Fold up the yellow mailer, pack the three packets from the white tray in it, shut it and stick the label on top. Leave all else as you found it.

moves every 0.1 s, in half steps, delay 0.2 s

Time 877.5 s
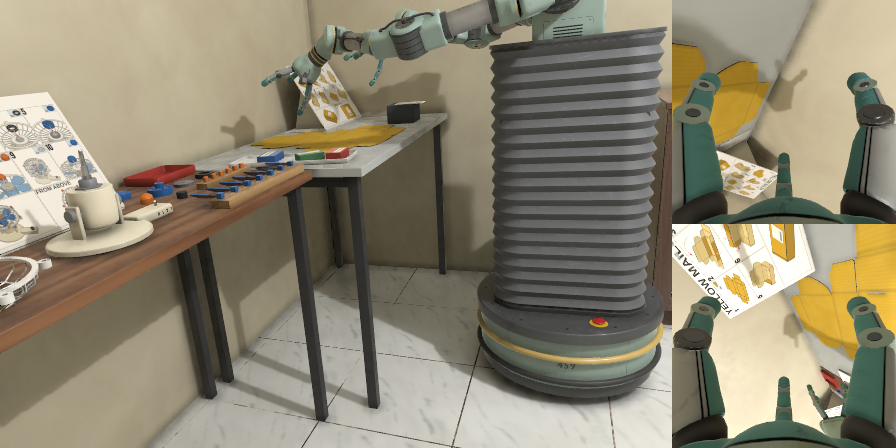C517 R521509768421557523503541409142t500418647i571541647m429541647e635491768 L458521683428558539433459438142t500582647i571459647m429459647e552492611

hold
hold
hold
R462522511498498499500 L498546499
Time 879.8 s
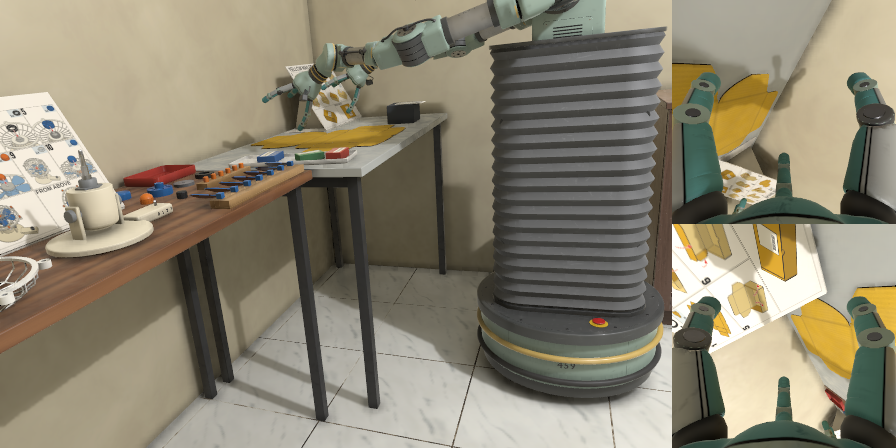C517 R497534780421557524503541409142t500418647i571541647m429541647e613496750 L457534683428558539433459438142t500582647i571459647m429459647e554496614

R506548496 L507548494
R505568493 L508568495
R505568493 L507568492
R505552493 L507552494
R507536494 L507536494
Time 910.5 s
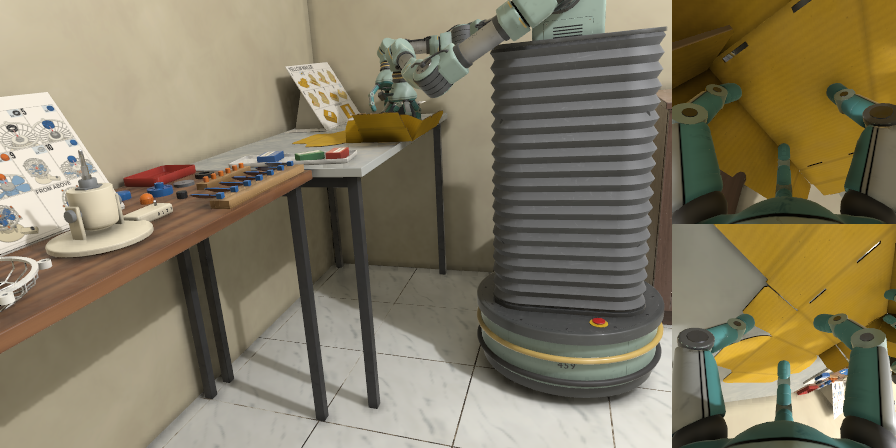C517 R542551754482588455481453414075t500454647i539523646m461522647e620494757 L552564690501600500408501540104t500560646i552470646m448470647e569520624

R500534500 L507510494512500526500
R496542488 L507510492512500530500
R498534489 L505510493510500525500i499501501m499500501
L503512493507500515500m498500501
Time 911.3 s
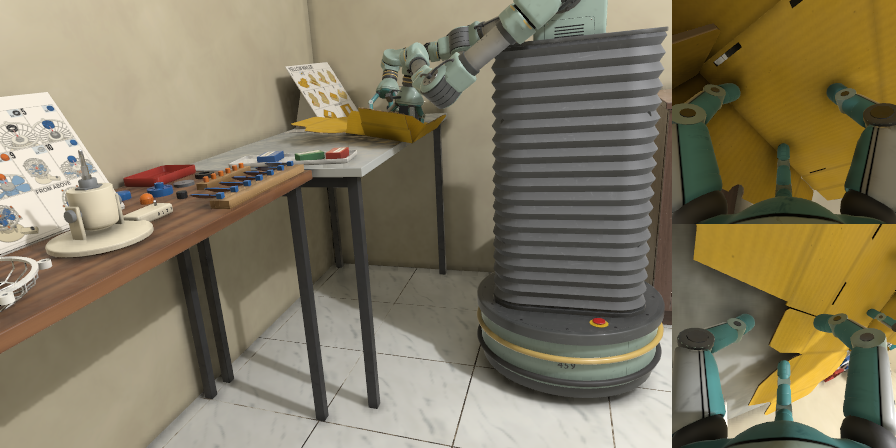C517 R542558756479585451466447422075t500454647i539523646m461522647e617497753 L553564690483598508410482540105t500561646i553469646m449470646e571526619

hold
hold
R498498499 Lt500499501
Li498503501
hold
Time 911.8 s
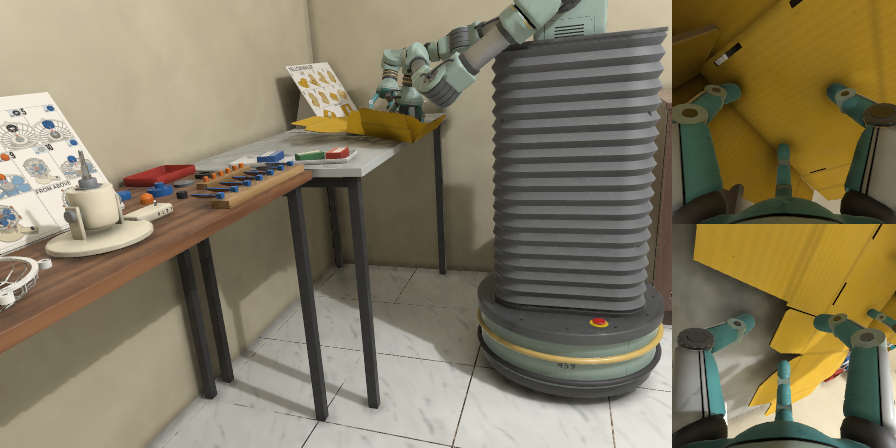C517 R542558756479585452466447422075t500454647i539523646m461522647e617497753 L553564690483598507410482540105t500561647i553469646m449470647e571526619

Lm496500500
Li498503502
R501498496 Lt500499500
Li498504502
R497498490
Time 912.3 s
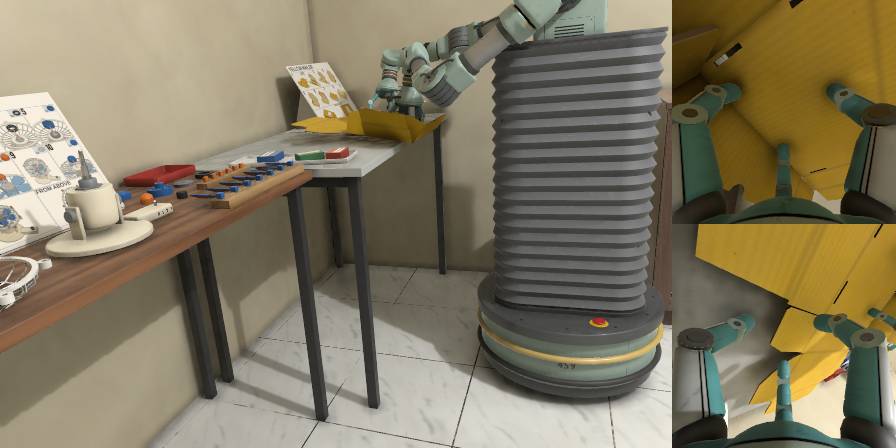C517 R542558757479585452466447422075t500454647i539523646m461522647e616496752 L553564690483598507410482540105t500560647i552469647m449470647e571526619

R490498470 Li498504501
R481498450 Lm495500500
R476496435 Lt500499499
R477488438 Li498505501
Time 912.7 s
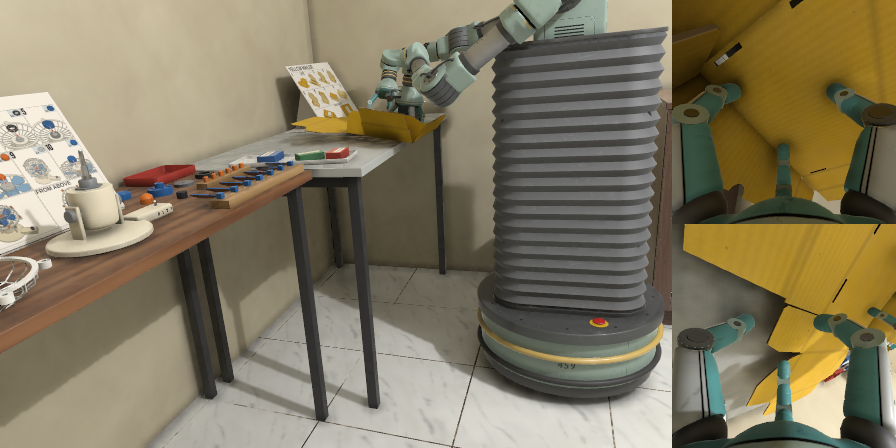C517 R540558753479585452466447422075t500454647i539523646m461522647e616497752 L553564690483598507410482540105t500560647i552469647m449470647e571526619

R487468455
R499448470 L500514496501498498500t500498500
R498438471 L497514497497498490500
R491444467t500502500 L494514498493498480500e504492519
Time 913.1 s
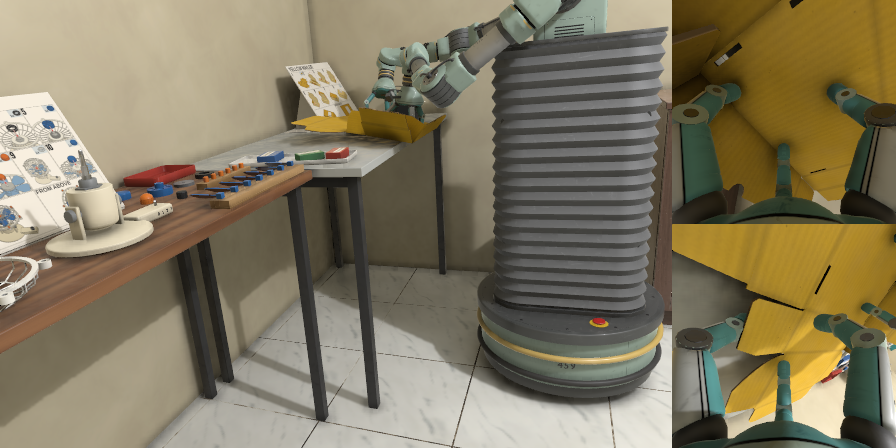C517 R538554745479585452466447422076t500453647i539523646m461522647e617498753 L553564690484598507410482540105t500561646i552469647m448470647e571526619

R480458456t500502500 L493514497491500473500t500498501m495500500
R474474450 L493514497489500472500
R470488444 Lt500498501
R467500440t500502500
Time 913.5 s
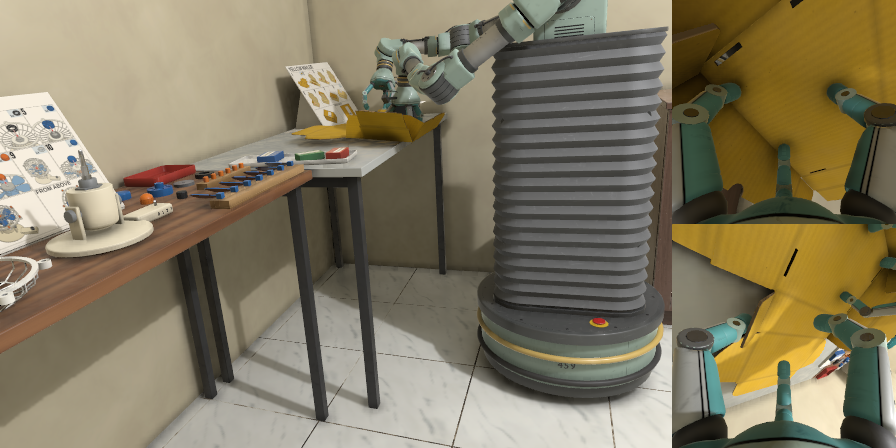C517 R535547739479585452466447422076t500453647i539523646m461522647e617495754 L552565691496600502409496540106t500560646i553469647m446470647e571522623

R467508434 Li497506500
R469516430t500502500
R472530434 Lm498501500
R476540439
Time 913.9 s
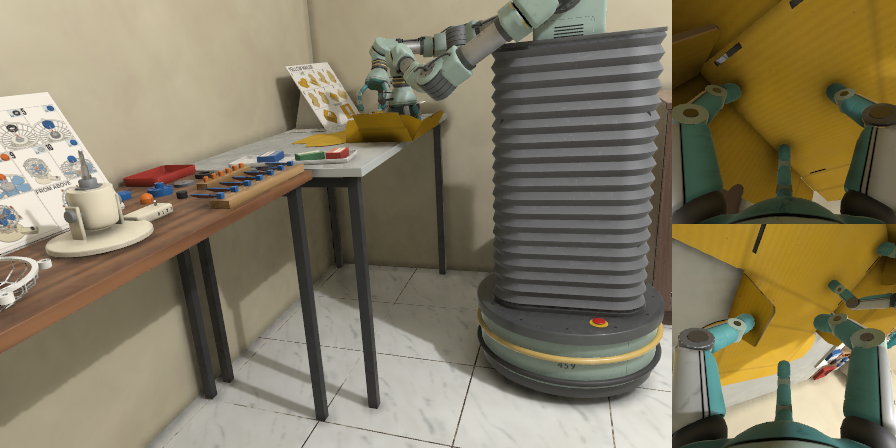C517 R530548729479585452466447422075t500454647i539523646m461522647e612496749 L552565691500600500409500541106t500560647i552469646m446470647e570521624

R482546452 Li497506501
R488542465 Lt500498500m499500500
R494528481
hold
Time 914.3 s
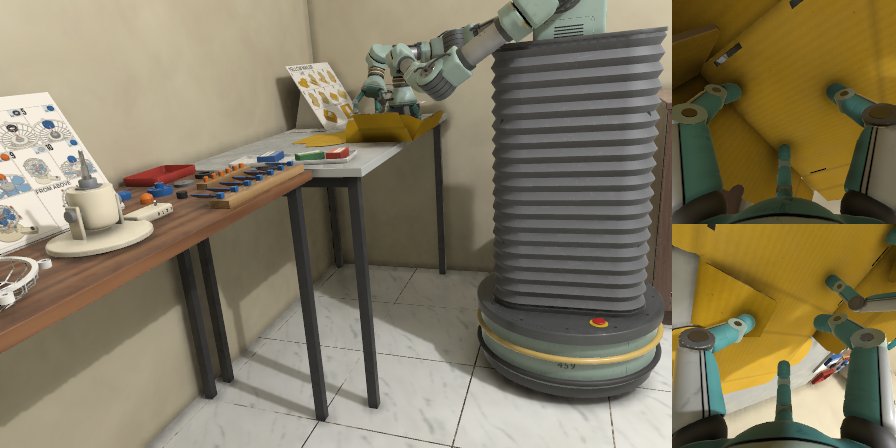C517 R526555721479585452466447422074t500455647i539523646m461522647e609500743 L552565691500600500409500541106t500560647i552470646m446470646e570521624

R501504496 L502510494
Lm500501500
Rt500499499
R504492501
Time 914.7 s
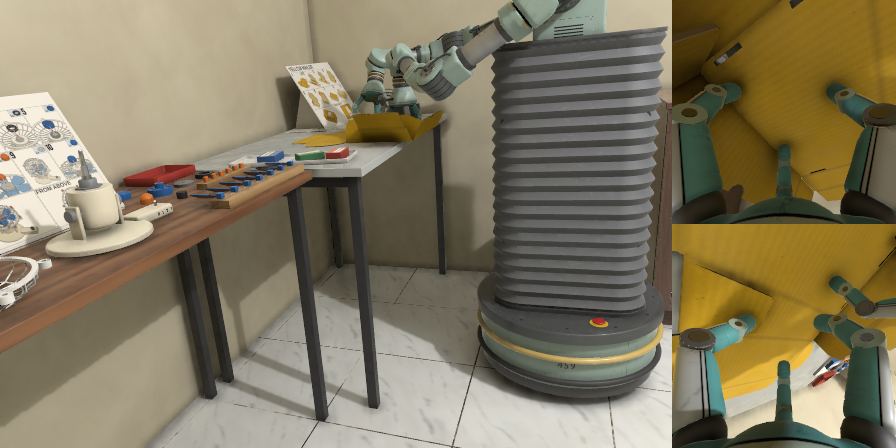C517 R526557720479585452466447422074t500456647i539523646m461522647e608501742 L552565691500600500409500540106t500560647i553470646m446470646e570521624

R508474514 Lm501500500
R515456529e508472524 Li496506501m501500501
R522450545t500499501
R528456556t500499501
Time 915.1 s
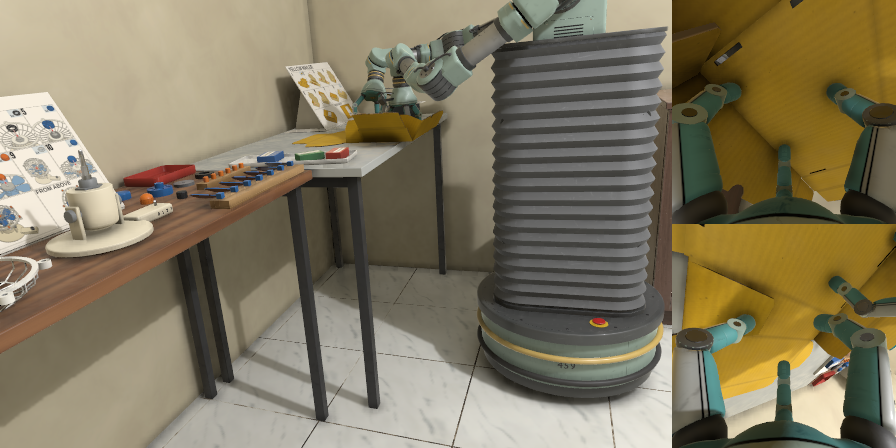C517 R527554722479585452466447422075t500455646i539523646m461522647e609499744 L552565691500600500409500540106t500560647i553470646m446470646e570521625

R531466565 Lm502500501
R531474565 Li496506502
R521482546
R513490522 Li495505502m502500501
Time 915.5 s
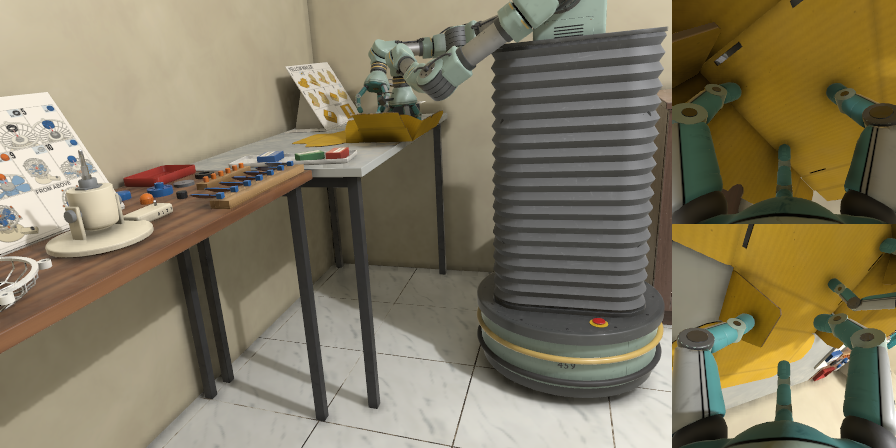C517 R531548732479585452466447422075t500454647i539523646m461522647e614495751 L552565691500600500408500540105t500560647i553470646m447470647e570521624

Lt500498500
Li495505501
Lm502500500
Lm503500500
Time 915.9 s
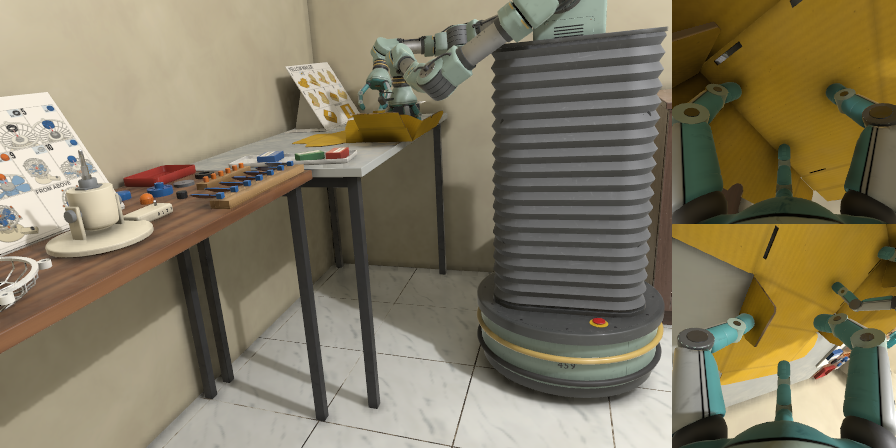C517 R532547735479585451466447422075t500454647i539523646m461522647e615495752 L552565691501600500408501540105t500560647i553470647m447470647e570521625

hold
Li494505500
Lt500499500
hold
R501498498 Lm504500501
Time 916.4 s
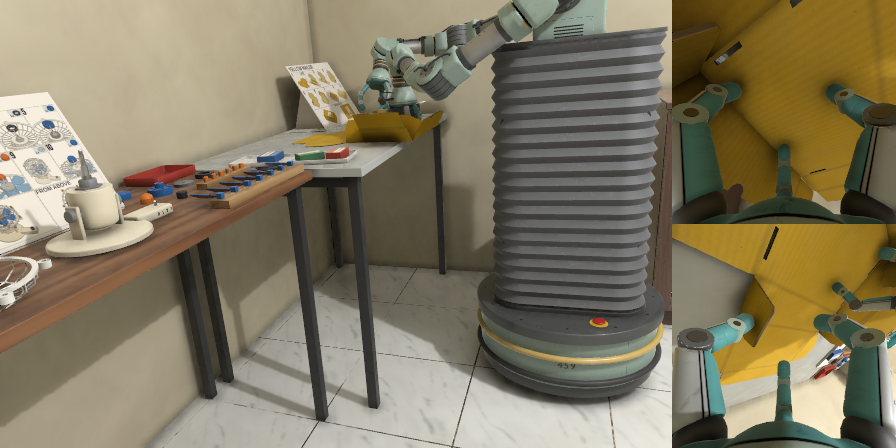C517 R532547735479585452466447422075t500454647i539523646m461522647e615495752 L552565691500600500408500540105t500560646i553470646m447470646e570521625

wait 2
R503504503518500492500t500502500i499499500m502499500 L500498494
R506508507536500484500t500505500i496497500m504498500 L500488496t500500501
R506512511549500478500t500505500m504498500 L492484510i493504501
R506514511554500476500t500505500i496497500m505497500 L486484527t500501500i496502501m503500500
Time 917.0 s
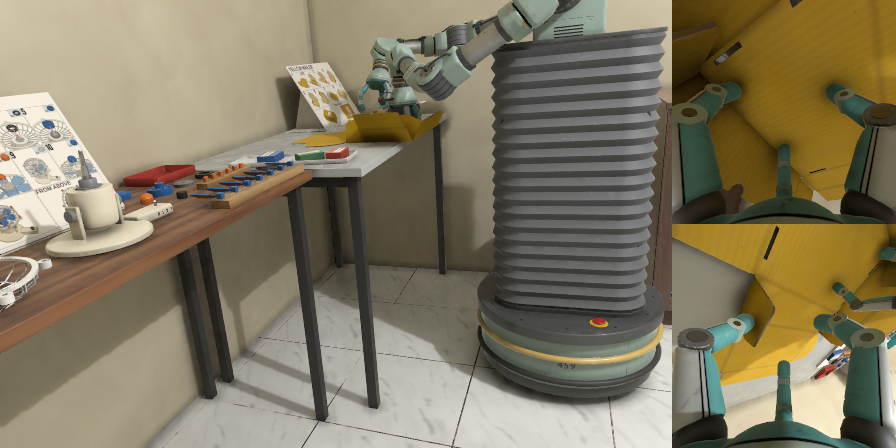C517 R533548736480587455465451420074t500455647i539523646m462522647e614494751 L552565691501600500408501540103t500559646i552471646m447470647e570521624

R508514512556500476500t500505500i496498500m505497500 L482492536i503497500m499500500
R508514512556500476500t500505500i496498500m505497500 L485500535500498500500i505496499m498500499
R507514509541500483500t500505500i496498500m505497500 L490510522
R503512503t500505500i496498500m505497500 L496516509m498500500
